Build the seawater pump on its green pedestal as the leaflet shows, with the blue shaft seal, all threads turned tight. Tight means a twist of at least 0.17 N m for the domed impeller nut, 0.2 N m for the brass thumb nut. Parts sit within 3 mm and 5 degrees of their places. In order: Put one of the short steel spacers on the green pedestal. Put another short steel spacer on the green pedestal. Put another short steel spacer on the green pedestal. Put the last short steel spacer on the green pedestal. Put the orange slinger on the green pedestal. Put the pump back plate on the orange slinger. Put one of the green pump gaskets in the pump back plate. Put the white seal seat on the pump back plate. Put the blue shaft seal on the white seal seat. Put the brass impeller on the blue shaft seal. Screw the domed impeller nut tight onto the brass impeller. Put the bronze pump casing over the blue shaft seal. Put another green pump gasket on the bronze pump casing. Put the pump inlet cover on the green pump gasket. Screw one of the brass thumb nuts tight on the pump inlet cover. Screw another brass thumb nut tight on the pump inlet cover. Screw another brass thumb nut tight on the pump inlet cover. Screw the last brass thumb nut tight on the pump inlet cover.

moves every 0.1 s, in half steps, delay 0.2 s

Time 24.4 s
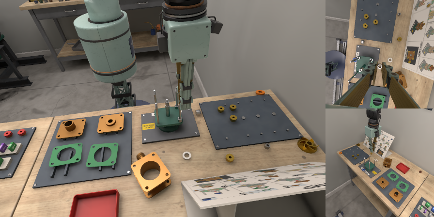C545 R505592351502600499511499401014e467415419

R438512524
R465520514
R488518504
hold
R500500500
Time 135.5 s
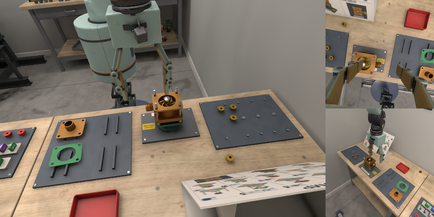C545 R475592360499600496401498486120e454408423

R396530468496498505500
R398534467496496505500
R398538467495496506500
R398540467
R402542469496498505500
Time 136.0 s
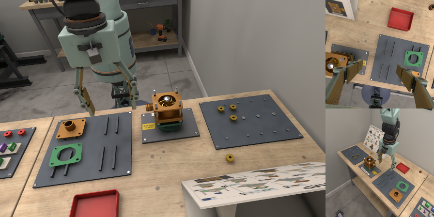C545 R446601351498600494402496482120e439412413

R402542469495498506500
R402546469495498506500
R403548468495496506500
R403552468495496506500
R407554470495496506500
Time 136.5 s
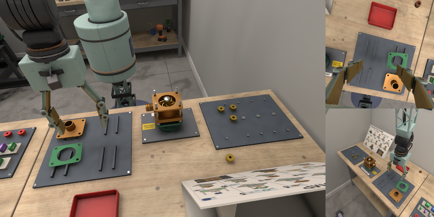C545 R423611343496600491402494480120e424421402

R421552474495496506500
R441544482495496506500
R466530488494498505500
R485514494
hold
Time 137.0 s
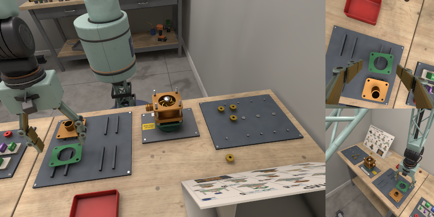C545 R405623338494599488403491477120e413430393

hold
R500500497
hold
hold
R499500498
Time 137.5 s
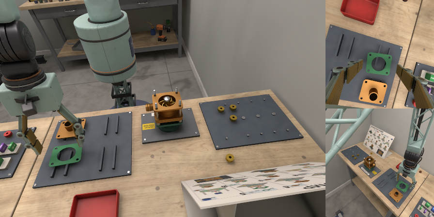C545 R405623337493599487403490477120e413430393

hold
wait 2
R500522500
R501542502500498503500
R500548500
R501536502500500500500
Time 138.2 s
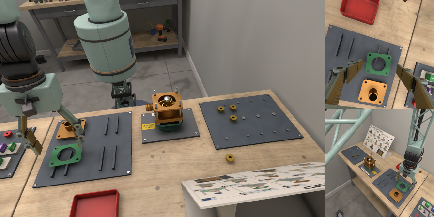C545 R404626337492599487403490477120e413434390

R499524498
R499518498
R500508500
hold
hold
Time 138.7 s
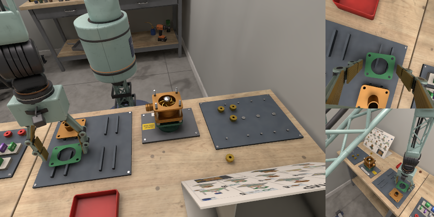C545 R405634337492599487403489477120e413439386

R500500500500500500477
hold
hold
hold
hold
hold
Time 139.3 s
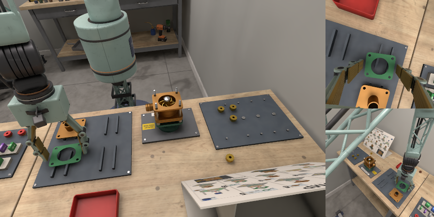C545 R405634337492599487403489477104e413439386

hold
R500500500500500500492
hold
hold
hold
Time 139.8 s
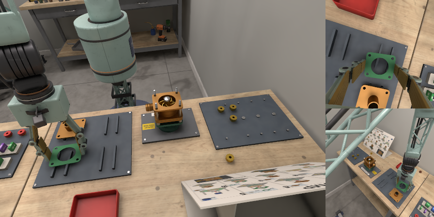C545 R405634337492599487403489477101e413439386

hold
R501498502
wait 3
R500472500
R504438502
R520410510502502499500
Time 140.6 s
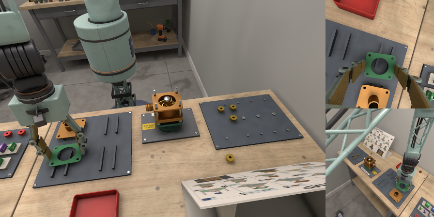C545 R405632337492599487403489477101e413437387

R540406513503504498500
R562412519506506498500
R579420526508504497500
R592436529508504497500
R597446532506504495500
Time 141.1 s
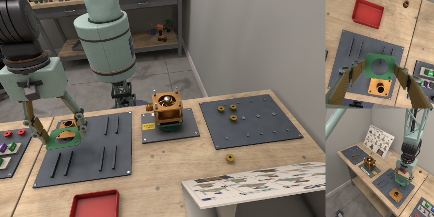C545 R416609341493599489403491480101e421420403

R602456533
R605460534504502495500
R608468534504502495500
R606474535506504495500
R609480536506504495500
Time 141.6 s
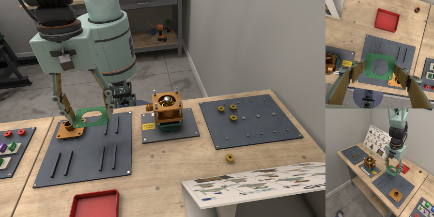C545 R445596350494599491402493483101e437411415

R610482537506502495500
R612486536505502494500
R612488536505504494500
R612492536505504494500
R609498536505504494500
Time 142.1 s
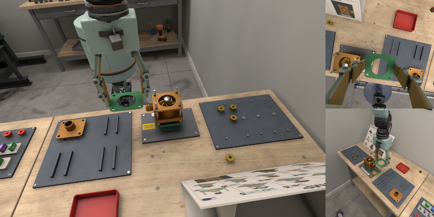C545 R471592359496600495401495486101e453408423

R605504534505504494500
R596512531507504492500
R568520524507504492500
R538524511505504494500
R515516504
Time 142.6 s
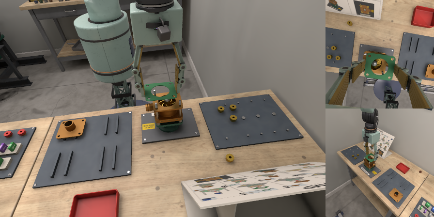C545 R495594367498600499401498489101e467410426

hold
hold
R497502500
R499506498
R499508496
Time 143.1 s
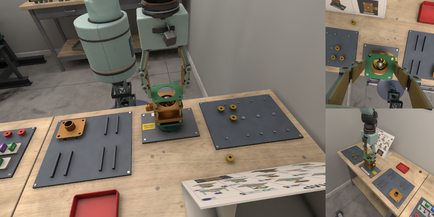C545 R497596368500600500400500490101e467412424

R501510494
R500510497
R500510500
R500510500
R500508500
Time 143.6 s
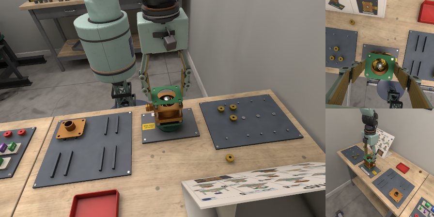C545 R497598367500600500400500490101e468413422

hold
hold
R500502500
R500512500
R500522500
R500522500
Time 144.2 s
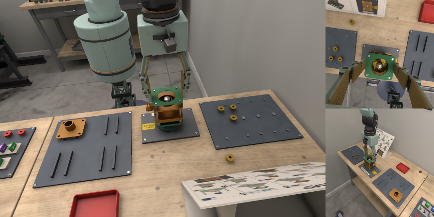C545 R497600367500600500400500490101e468414421

R500516500
hold
hold
hold
R500500500500500500510
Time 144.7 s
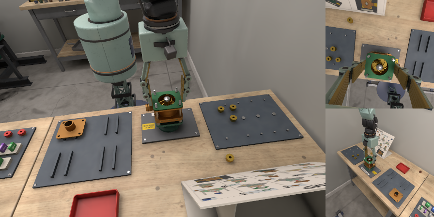C545 R497603367500600500400500490101e470416419

hold
hold
hold
R500496500
R497476500
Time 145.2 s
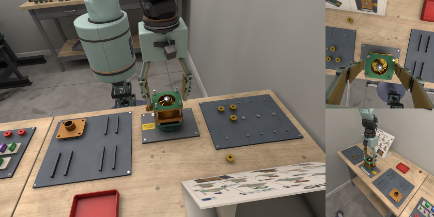C545 R497603367500600500400500490112e470417419

R490454500500500500508
R464448502
R436460501
R409478498
R393490498
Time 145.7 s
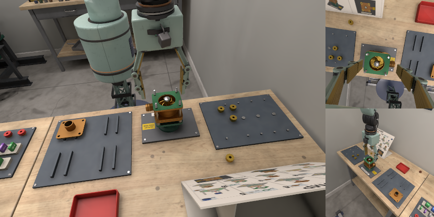C545 R488593367500600500400500490120e462410424

R386504498
R387512500
R390518500
R389522498
R389528498
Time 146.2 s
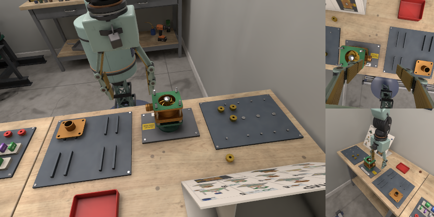C545 R462595366502600500401502490120e445407422

R390530500
R392532499
R392536499
R393540500
R394542499
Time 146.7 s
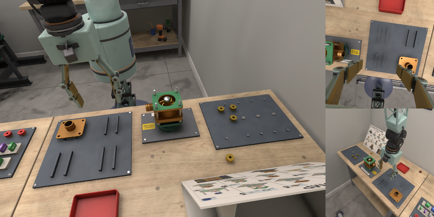C545 R433603366502600500401502490120e428410414

R394546499
R399552498
R407558500
R417562500
R444560499
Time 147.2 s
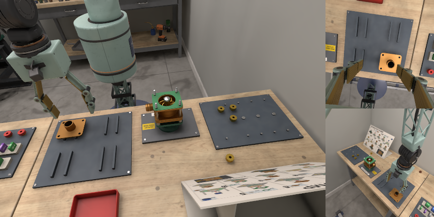C545 R405617366502600500401502490120e409419404

R472552499
R492530499
R497512500
hold
hold
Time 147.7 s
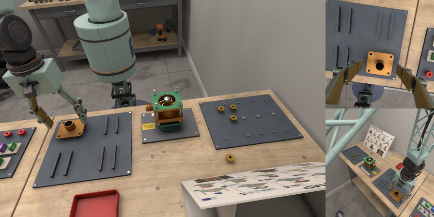C545 R399625366501600500400501490120e403427397

R502518499
R502532499
R502536499
R500526500
R500514500
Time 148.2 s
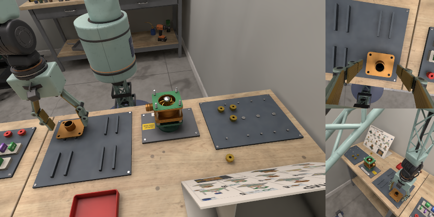C545 R399631365500600501400500490120e403431393

R500512500
hold
hold
hold
R500500500500500500472
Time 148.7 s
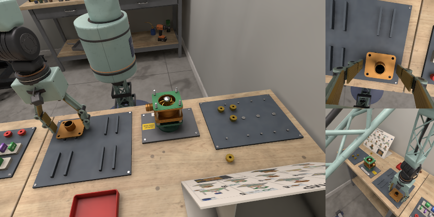C545 R399633366500600500400500490120e403433391

hold
hold
hold
hold
hold
hold
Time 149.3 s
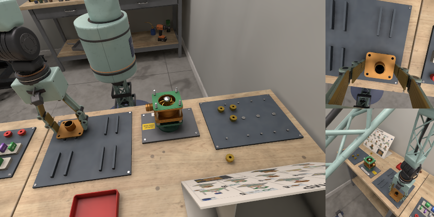C545 R399633365500600500400500490102e403433391

hold
R503472500
R510442500
R530416500
R553410500
R576418501
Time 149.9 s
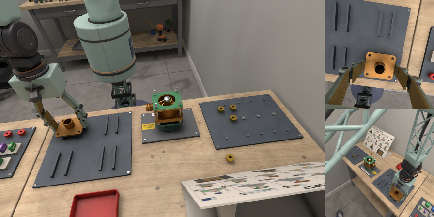C545 R401625366500600500400500490102e406425398

R588428501
R597442500
R600448500
R603452500
R606458501
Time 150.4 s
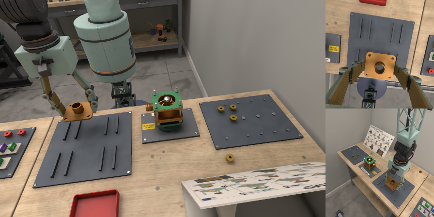C545 R424606366498600500400498490102e424412412

R607462502
R608466501
R608468501
R610472500
R611476502
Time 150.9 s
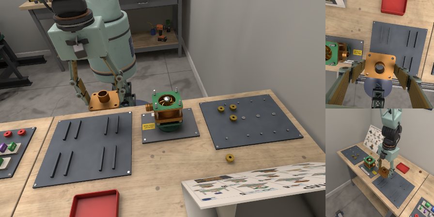C545 R449597367498600500400498490102e441407420

R611478502
R613482500
R613486500
R610494500
R601502502
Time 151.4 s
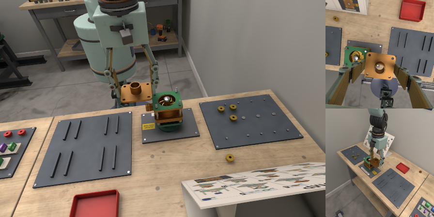C545 R478592367498600500400498490102e457407425

R573514500
R542522499
R517516500
hold
hold
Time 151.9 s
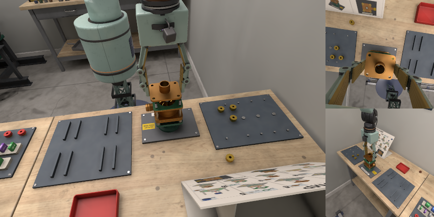C545 R497594367499600500400499490102e467411425

hold
R500506500
R502512499
R500516497
R500516500
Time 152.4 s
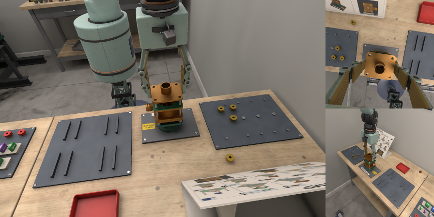C545 R497596367500600500400500490102e467412423

R498518501
R500522500
R500518500
R500512500
R500504500
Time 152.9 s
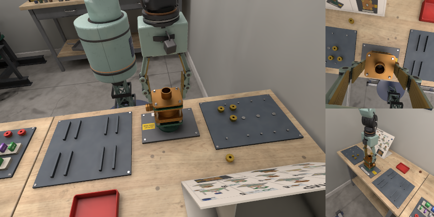C545 R497602367500600500400500490102e469416420

hold
R500498500
hold
R500500500500500500510
R500500500500500500509
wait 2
R500496500
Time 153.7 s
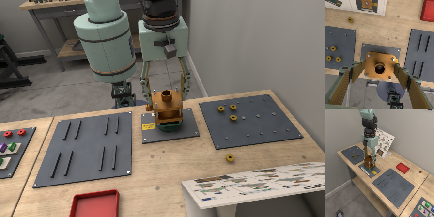C545 R497603367500600500400500490111e469416419

R500470500
R500444500
R501434502500492500500
R507446502500480500460
R528466507500456500460
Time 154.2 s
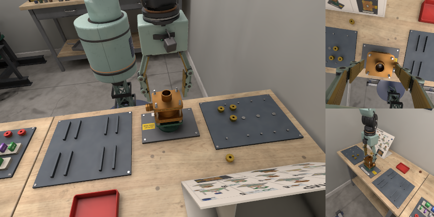C545 R497595367500600500401500490111e466410425

R555484514501436502460
R584504519501428502460
R602518523500430500460
R608526527500434500466
R608534524500438497500
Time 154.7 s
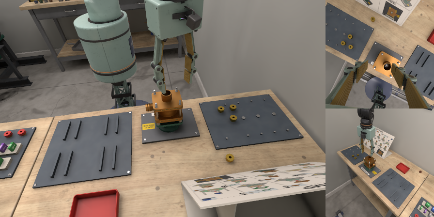C545 R513590371499600500421499439064e475411430

R606546525500442497500
R602554523500444497500
R597564522500442497500
R587576520501440494500
R572588516501440494500
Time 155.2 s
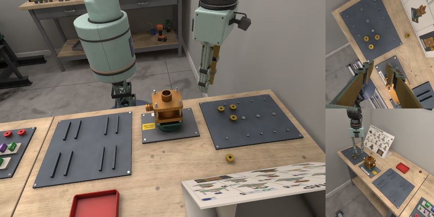C545 R540602378498600500464499407044e495422429

R554594512499442496500
R532586506499454496500
R512566503499470496500
R500534500499486496500
R500514500
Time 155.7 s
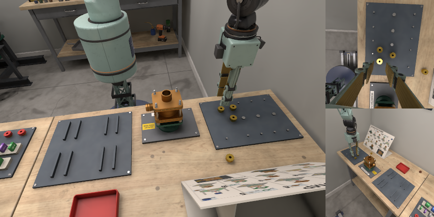C545 R552623381498600500508501400044e510438424

hold
hold
R499516498
R500530500
R500536500
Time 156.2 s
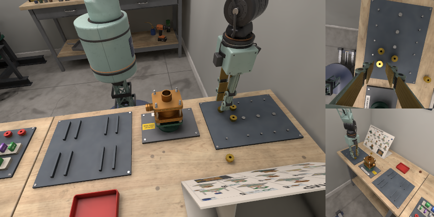C545 R552626381500600500510500400044e510440423

R500526500
R500516500499500498500
R500510500
R498506501
hold
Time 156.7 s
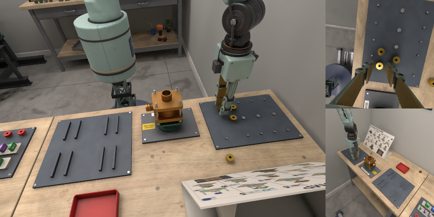C545 R552632380500600500510500400044e513444420

hold
R500500500500500500472
hold
hold
hold
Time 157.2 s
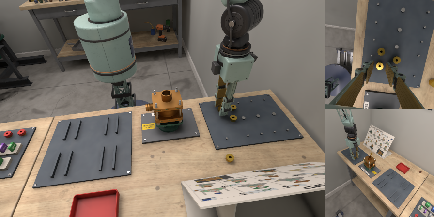C545 R552633381500600500510500400031e513444420

hold
hold
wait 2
R499474498
R495446496
R480420493500498500500
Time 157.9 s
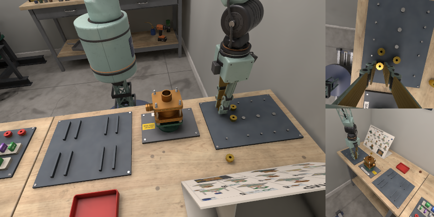C545 R552632381500600500510500400026e512443421

R464414485501496502500
R449416476501496502500
R438420471501496502500
R430430467
R425434466501496502500
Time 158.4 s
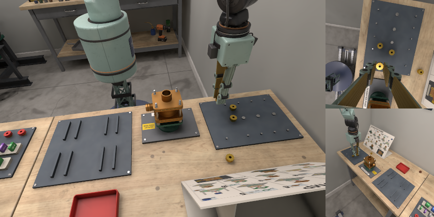C545 R542610376501600499513499401026e498427425

R422440463
R420446463502496503500
R418450461
R416456461501496504500
R422466463500496503500
